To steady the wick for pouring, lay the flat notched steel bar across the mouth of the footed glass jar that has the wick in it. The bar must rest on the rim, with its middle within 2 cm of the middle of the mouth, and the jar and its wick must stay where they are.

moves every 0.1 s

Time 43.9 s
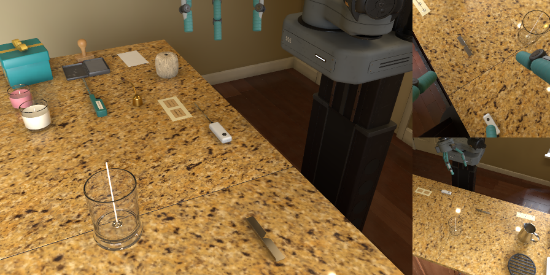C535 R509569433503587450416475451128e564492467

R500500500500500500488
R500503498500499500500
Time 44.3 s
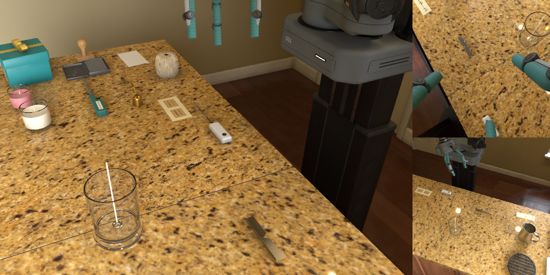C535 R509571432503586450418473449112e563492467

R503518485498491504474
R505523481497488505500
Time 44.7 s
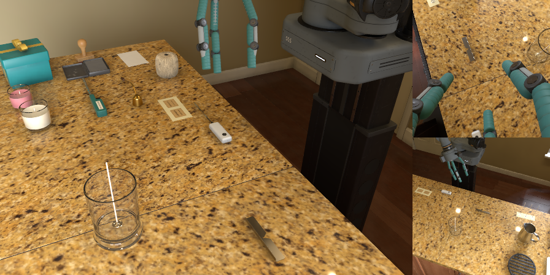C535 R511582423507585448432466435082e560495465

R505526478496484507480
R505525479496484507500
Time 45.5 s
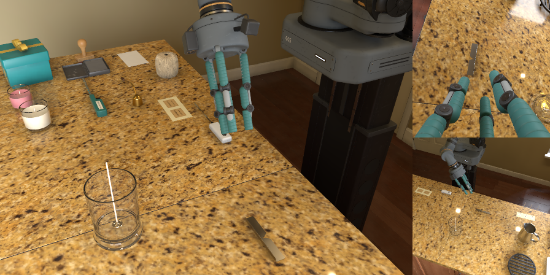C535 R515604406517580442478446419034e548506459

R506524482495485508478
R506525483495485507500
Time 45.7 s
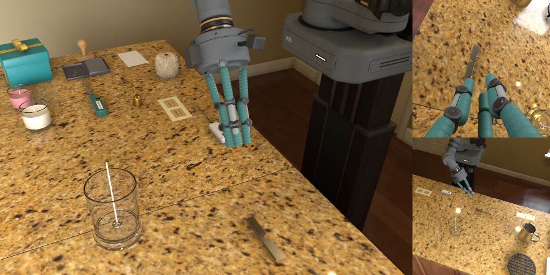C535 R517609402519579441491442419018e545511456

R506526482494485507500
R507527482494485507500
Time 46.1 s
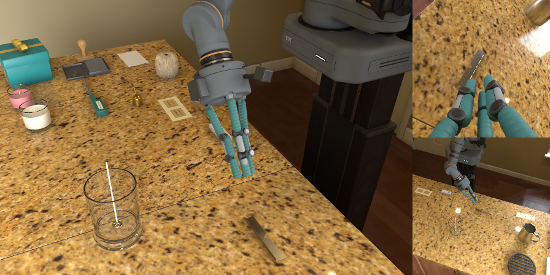C535 R520622394525576440515435425016e540521451

R508533480494486508500
R508532481495489506500
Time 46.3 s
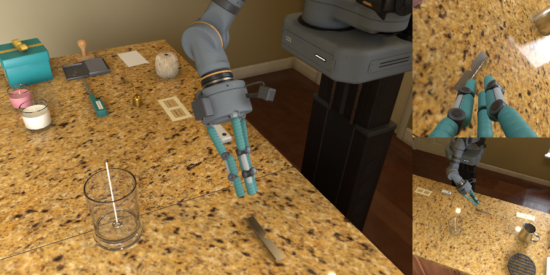C535 R522629389528575439526433430016e537528448

R507528484497493504500
R505522487498497502500e500521492
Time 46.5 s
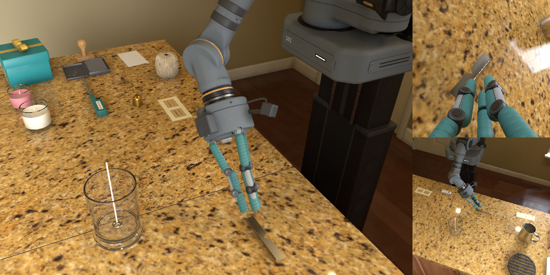C535 R523635386529574439531433433016e536533445

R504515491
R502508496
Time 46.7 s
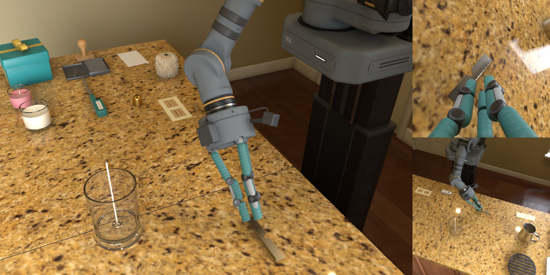C535 R524638384529574439531432433016e536537444

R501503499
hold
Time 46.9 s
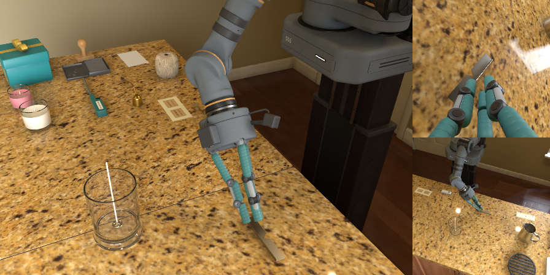C535 R524638384529574439531432433016e536538444

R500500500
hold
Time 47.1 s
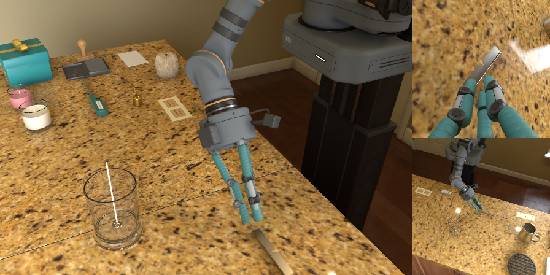C535 R524638384529574439531432433016e536538444

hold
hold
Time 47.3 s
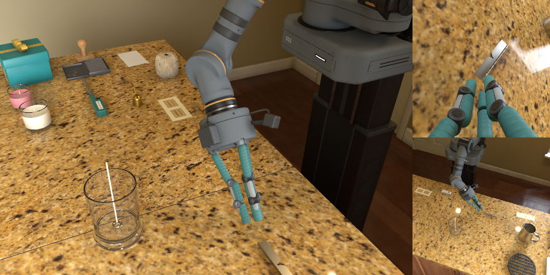C535 R524638384529574439531432433016e536538444

R501499496
R503498491500499500500
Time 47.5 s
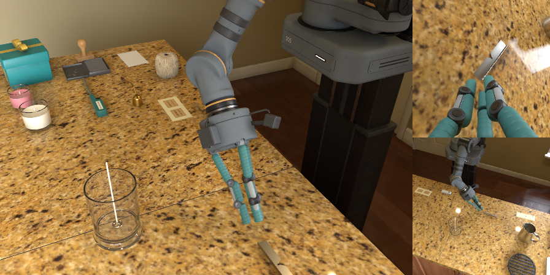C535 R524638383529574439531432433016e536538443

R506497483500498501500
R508497477500498501500
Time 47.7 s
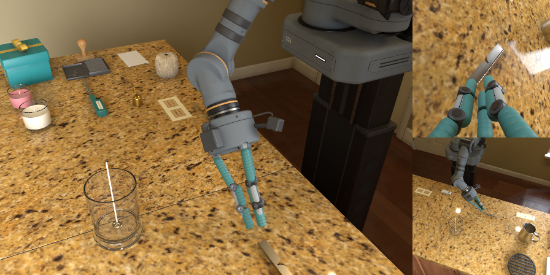C535 R526637379529574439533433434016e537537441

R509499475
R509503477
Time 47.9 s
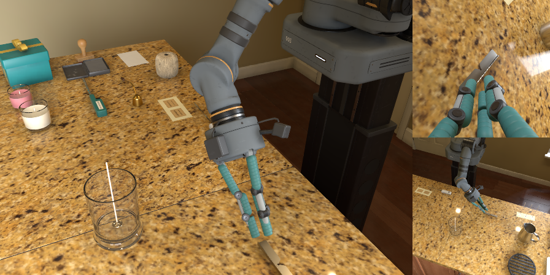C535 R528637373530574440533433434016e539538437

R506506483500500500500
R503506491
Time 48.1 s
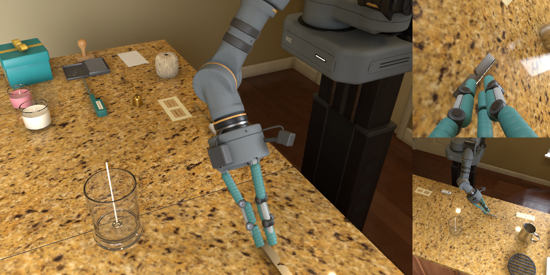C535 R529639370530574440533433434016e540539435

R501503497
hold
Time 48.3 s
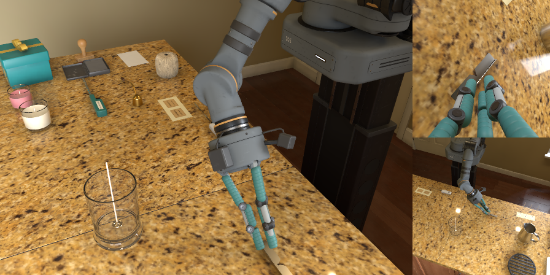C535 R529639370530574440533433434016e540540434

R500500500
hold
hold
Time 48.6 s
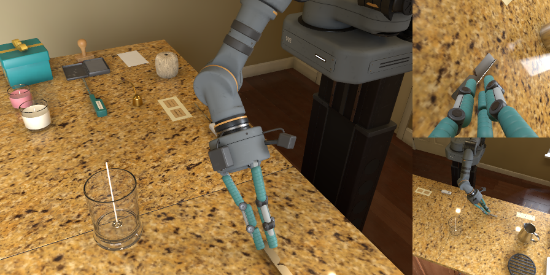C535 R529639370530574440533433434016e540540434

R501502499
R502503497500501500500
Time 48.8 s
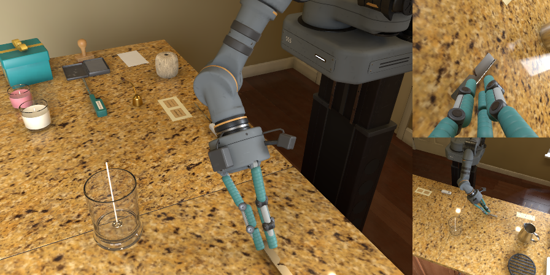C535 R529640369530574440533433434016e540540434

R502503497
R501504498500501500500
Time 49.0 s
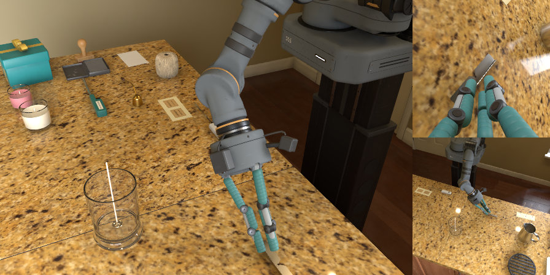C535 R530640369529574440532433433016e540541434

R500505499
R500505499
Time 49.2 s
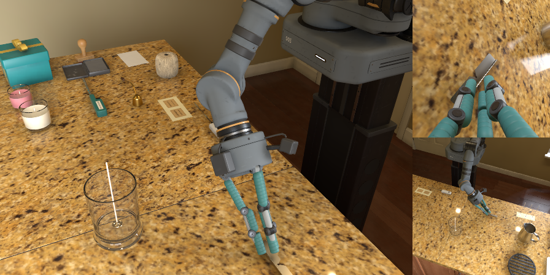C535 R530641368529574439532433433016e540542433

R500505500
R500506500
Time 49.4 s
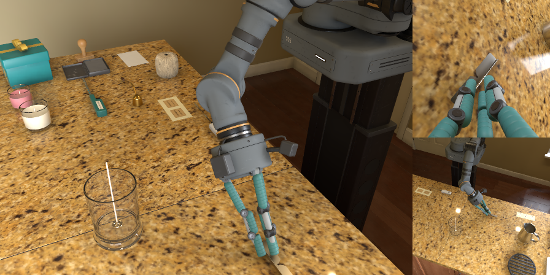C535 R530643368529574439532433433016e540543433

R500506500
R500506500
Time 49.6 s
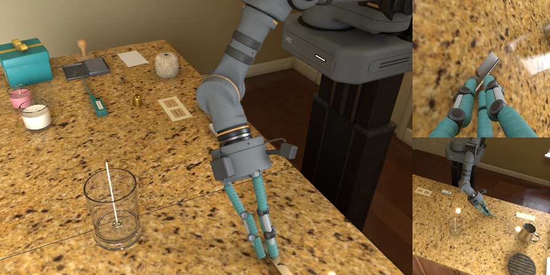C535 R530644368529574439532433433016e540544433

R500505500
R500500500
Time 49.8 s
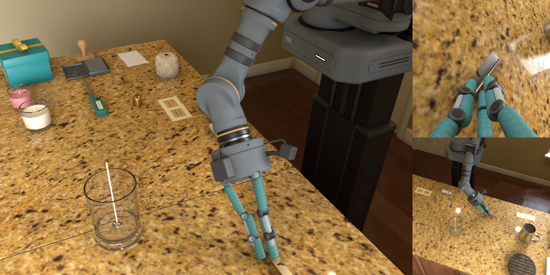C535 R530644368529574439532433433015e539544433

R500499500500500500500
R500500499
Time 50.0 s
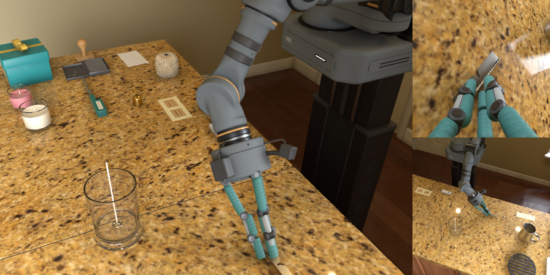C535 R530644368529574439532433433016e539544433

R500500500
hold
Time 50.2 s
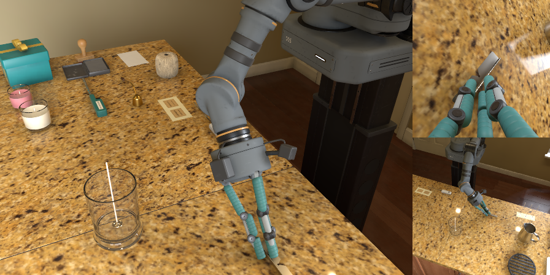C535 R530644368529574439532433433016e539544433

hold
R500502500500500500484
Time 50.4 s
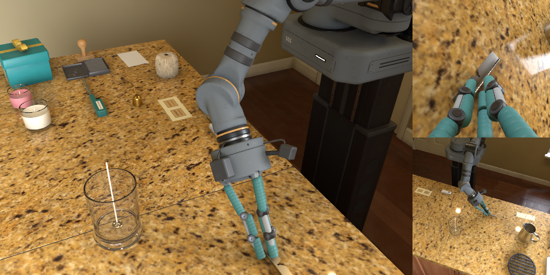C535 R530644368529574439532433433016e539544433

R500504500
R500504500
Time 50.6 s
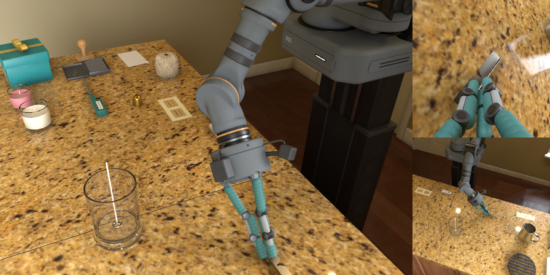C535 R530645368529574439532433433004e539545433

hold
hold
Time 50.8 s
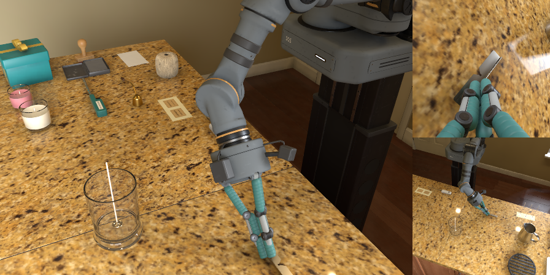C535 R530645368529574439532432433003e539545433

hold
R500500499
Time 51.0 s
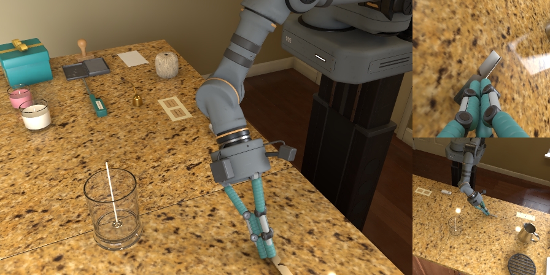C535 R530645368529574439532432433002e539545433

R500498499
R500493499
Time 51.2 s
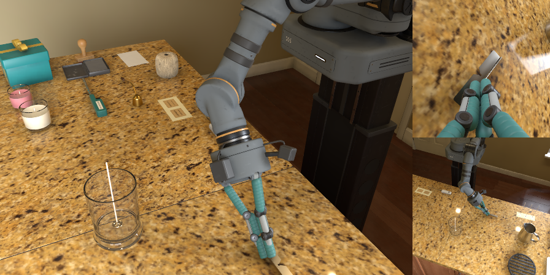C535 R530644368529574439532433433002e539545433

R501488500
R500483501
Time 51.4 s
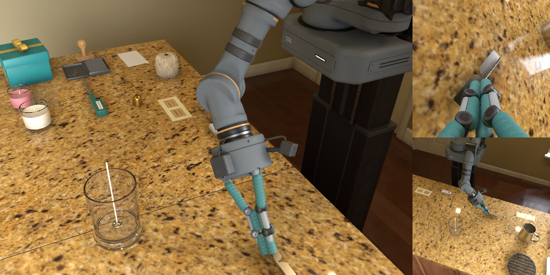C535 R530641368529574439532433433002e540542433

R500480501
R500480500
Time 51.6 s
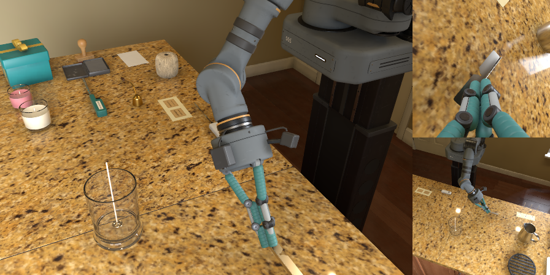C535 R530637368529574439532433433002e541539434

R500484500
R500491500
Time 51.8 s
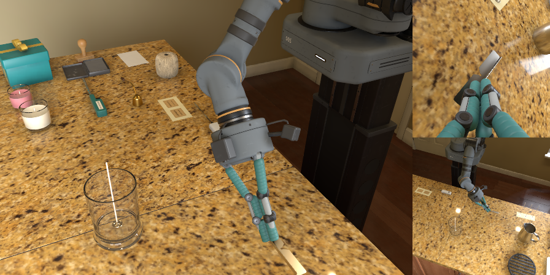C535 R530634368529574439532433433002e542536434

hold
hold
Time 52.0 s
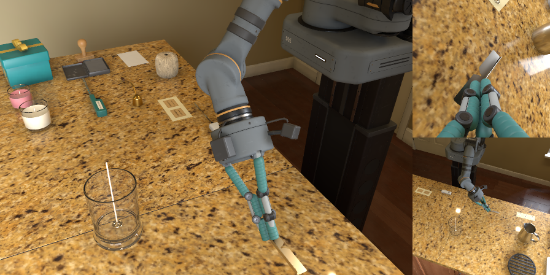C535 R530633368529574439532433433002e542535434

hold
R497496500
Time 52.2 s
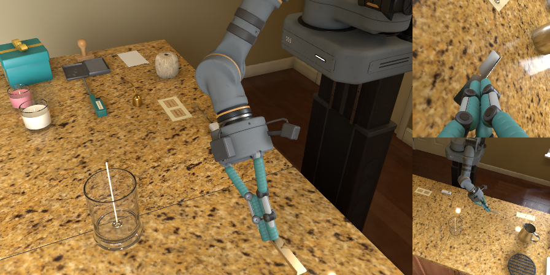C535 R530633368529574439532433433002e541535434

R493491502
R488486504500501500500
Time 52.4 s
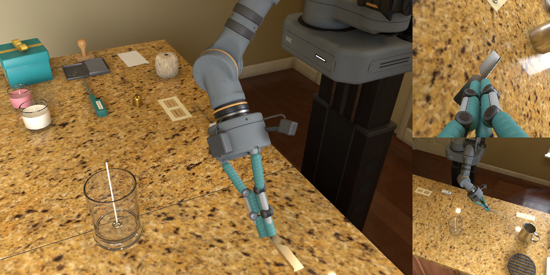C535 R528631369529574439532433433002e541534435

R483482506500502500500
R477478509500505500500
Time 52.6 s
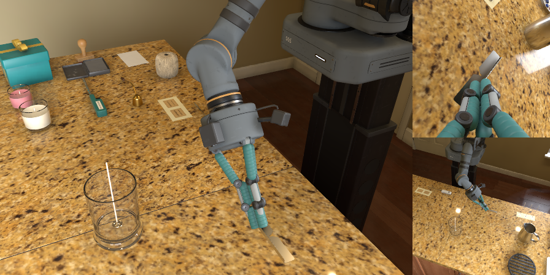C535 R524626370527574438530433433002e540532436

R471474511500507500500
R465473514500509500500
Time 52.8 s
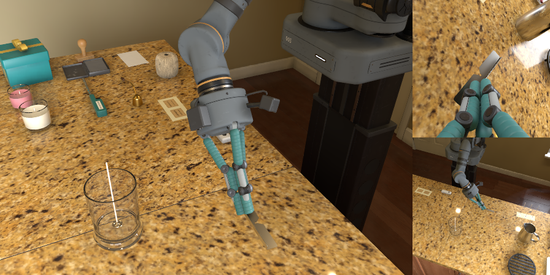C535 R517620373523574437526433431002e539528439

R461473515500511499500
R459473516500512499500
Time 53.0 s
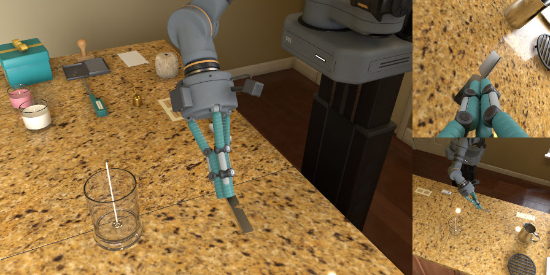C535 R508615377518574435519433429002e537524442

R458474516500512500500
R458476516500513500500
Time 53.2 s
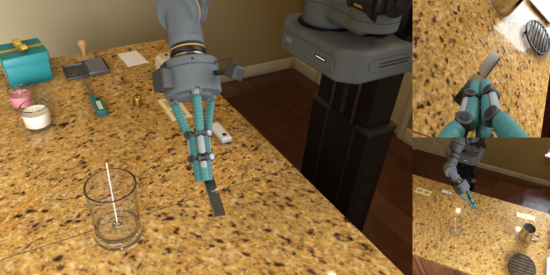C535 R498609380512574434512433427002e535521445

R457478516500514500500e493493513
R456479516500513501500e493496511
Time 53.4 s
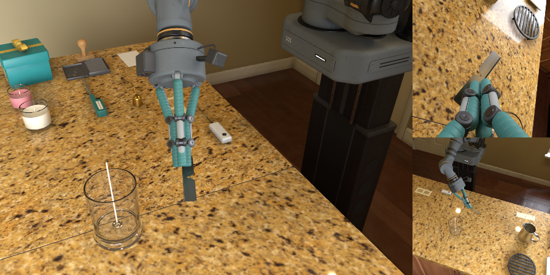C535 R489604384505574433505433426002e534519448

R455481516500513501500
R454483515500513500500
